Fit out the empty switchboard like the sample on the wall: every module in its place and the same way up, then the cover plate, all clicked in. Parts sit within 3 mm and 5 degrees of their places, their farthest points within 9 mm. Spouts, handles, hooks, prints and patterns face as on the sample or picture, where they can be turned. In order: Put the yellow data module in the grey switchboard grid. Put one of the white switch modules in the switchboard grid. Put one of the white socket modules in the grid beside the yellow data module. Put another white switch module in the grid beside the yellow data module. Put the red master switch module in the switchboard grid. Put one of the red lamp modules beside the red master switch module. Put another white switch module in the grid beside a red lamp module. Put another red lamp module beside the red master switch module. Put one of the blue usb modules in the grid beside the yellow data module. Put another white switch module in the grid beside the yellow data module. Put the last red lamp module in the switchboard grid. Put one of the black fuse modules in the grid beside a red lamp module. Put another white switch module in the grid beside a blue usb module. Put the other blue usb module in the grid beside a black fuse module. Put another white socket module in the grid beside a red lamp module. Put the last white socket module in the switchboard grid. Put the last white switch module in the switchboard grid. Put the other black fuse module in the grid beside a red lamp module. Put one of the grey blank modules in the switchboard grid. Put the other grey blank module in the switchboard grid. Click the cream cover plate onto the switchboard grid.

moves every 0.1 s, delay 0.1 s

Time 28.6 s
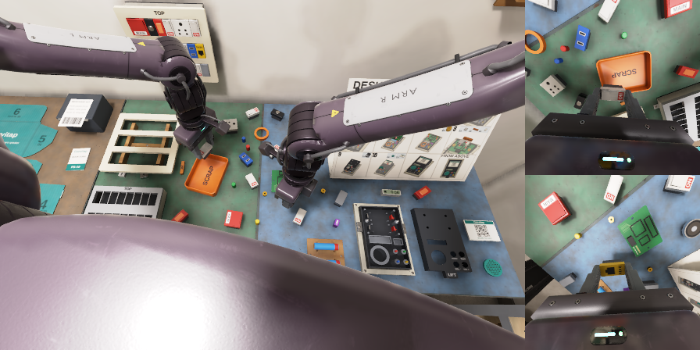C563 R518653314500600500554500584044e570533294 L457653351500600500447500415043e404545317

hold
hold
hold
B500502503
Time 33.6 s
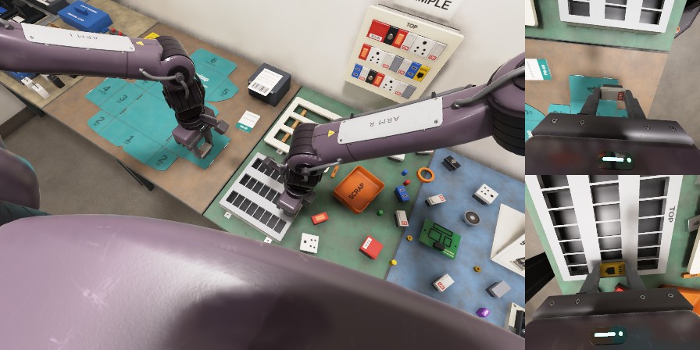C562 R520667314500600501554500584044e572547296 L457653352500600500447500415043e404545318

R501510498
R501504498e504510499
R501498498e508510498
R501496498e504505499
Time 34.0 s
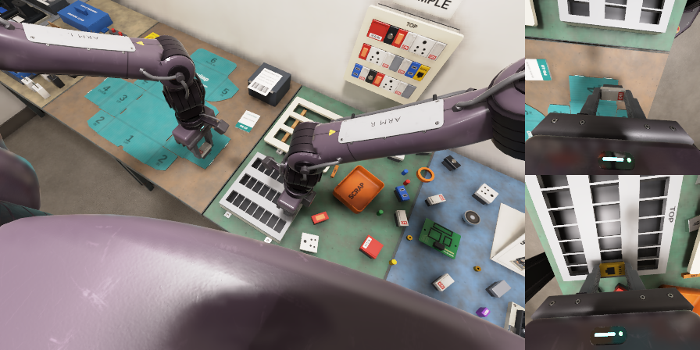C562 R520667314500600501554500584044e574548296 L457653352500600500447500415043e404545318

Re500500500
hold
hold
R501496499500500500512
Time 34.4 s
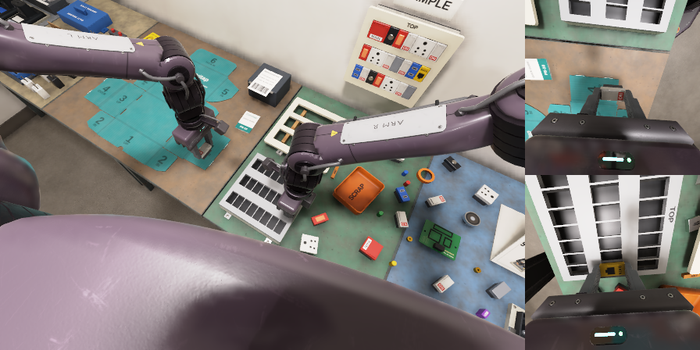C563 R520668313500600500554500584044e575550294 L457654351500600500447500415043e404545317

hold
hold
hold
hold
hold
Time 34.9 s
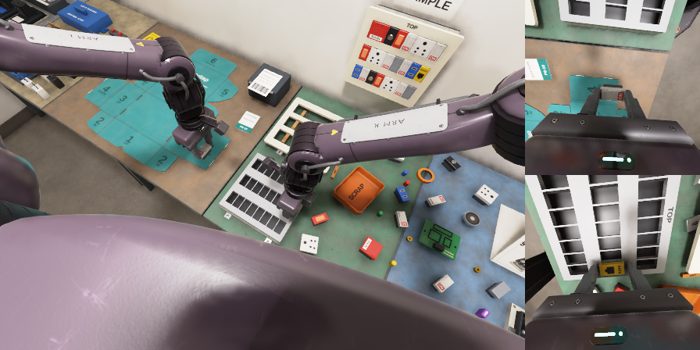C563 R520667313500600501554500584056e575550294 L457654351500600500447500415043e404545317

hold
hold
hold
R500493498
R502486498 L502498497
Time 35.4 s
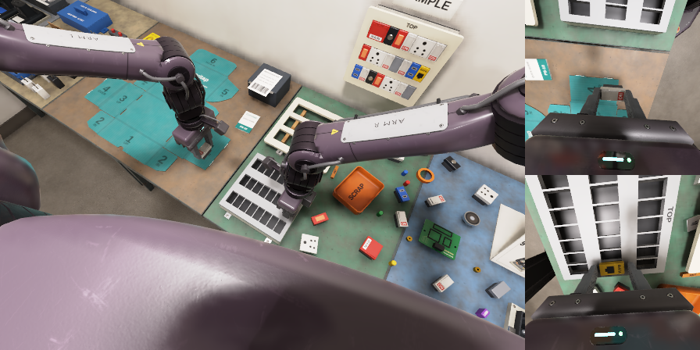C563 R520667313500600500554500584056e575550294 L456654351500600500447500415043e404545317

R513479497 L507495494
R526476496 L515492490500501500500
R538481496 L529492483
R546490495 L541494475
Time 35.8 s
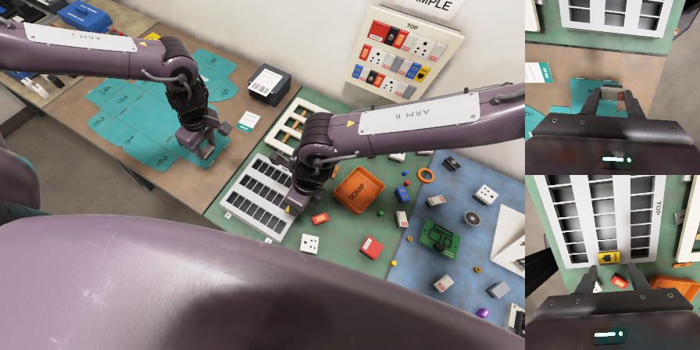C563 R526659312500600501554500584056e582543292 L460652349500600500447500415043e405544317

R549496495e540501478 L547497471
R548499495e540506475 L548499471
R548501495e537510473 L548500471
R547501495e535510471 L547502471500500499500
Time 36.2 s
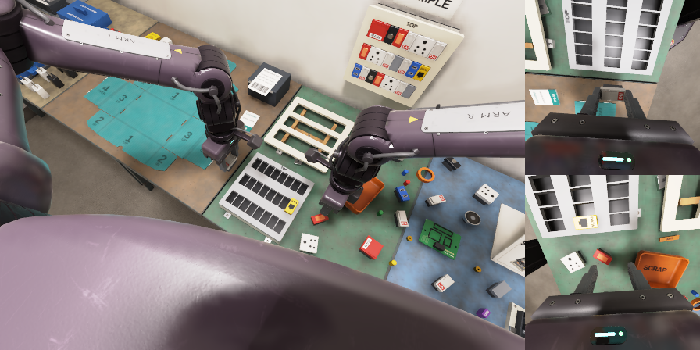C562 R546655311499600500554500584056e598541283 L479650338499600500446500416043e416545324

R542502494e531511471 L543507473
R536504496 L537512477
R524506497 L523514485
R512505499 L510512493
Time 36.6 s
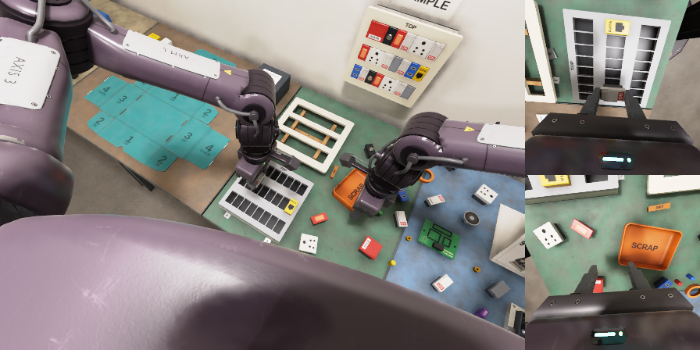C562 R564657309499600500554500584056e611545271 L497654327500600500446500416043e432550330

R503503499 L501507498
hold
hold
hold
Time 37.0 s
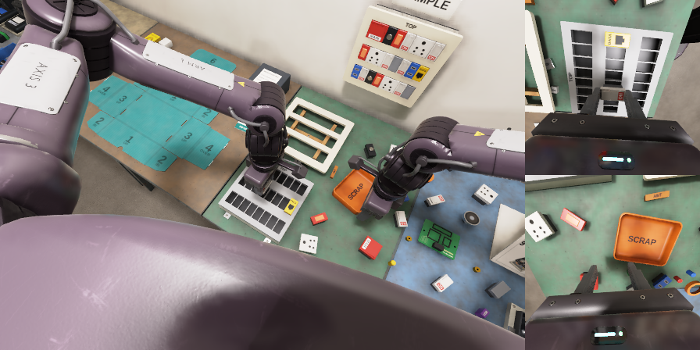C563 R568659309500600500554500584056e613546269 L500658325500600500446500416043e436552330

hold
hold
R499499500
R498499500 L498500500
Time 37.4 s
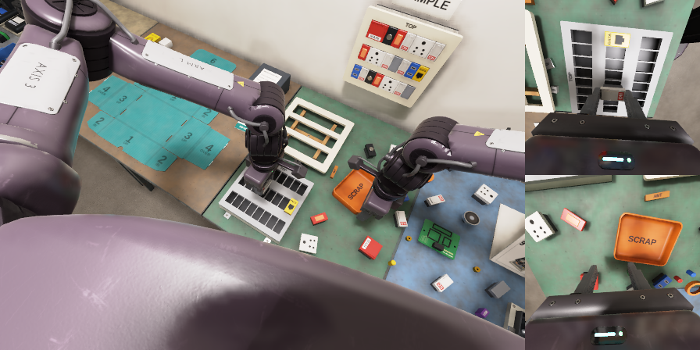C562 R568659309500600500554500584056e613546269 L500658325500600500446500416043e436552330

R498499500
hold
hold
hold
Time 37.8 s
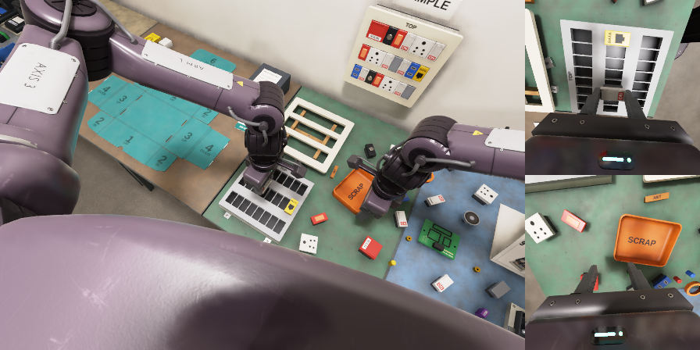C562 R567659309500600500554500584056e613546269 L500658325500600500446500416043e436552330

L500506499
L500511498
L500511498
L500509499
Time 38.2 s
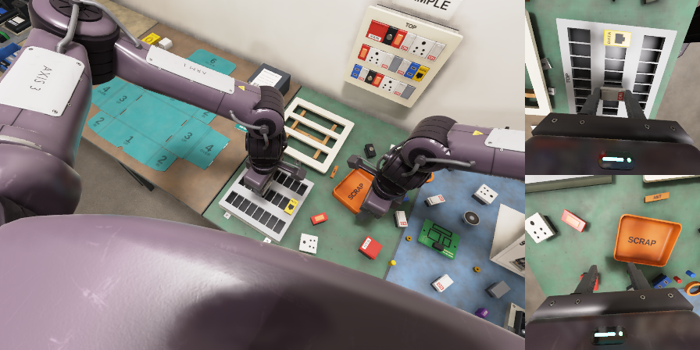C562 R567659309500600500554500584056e613546269 L500661325500600500446500416043e436554330

L499507500
L499506499
L499507499
L499509499
